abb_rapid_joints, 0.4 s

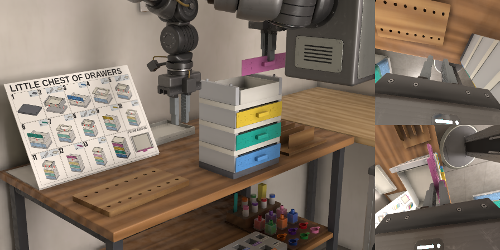R joints 121 0 -97 132 -64 19 139, 314 -21 1108, 0 0 -100, -100 9 0, 9. L joints 103 38 -118 132 -69 -5 -3, 394 254 968, 0 0 -100, -7 -100 0, 24. Torso joints 800. Camera -587 1286 1361, 65 -71 -28, -74 -68 0
T_ROB_R: MoveAbsJ [121.2,0.3,-97.1,131.6,-63.6,18.9,138.9], vmax, fine, tool0;
T_ROB_R: g_MoveTo 9.4;
T_ROB_L: MoveAbsJ [102.7,37.7,-117.6,132.1,-68.6,-5.4,-3.1], vmax, fine, tool0;
T_ROB_L: g_MoveTo 23.8;
Set_torso [799.9];

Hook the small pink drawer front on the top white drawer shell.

T_ROB_R: MoveAbsJ [116.4,-6.2,-99.7,129.6,-63.5,12.3,141.7], vmax, fine, tool0;
T_ROB_R: g_MoveTo 0.0;
T_ROB_L: MoveAbsJ [102.7,37.7,-117.6,132.2,-68.5,-5.4,-3.0], vmax, fine, tool0;
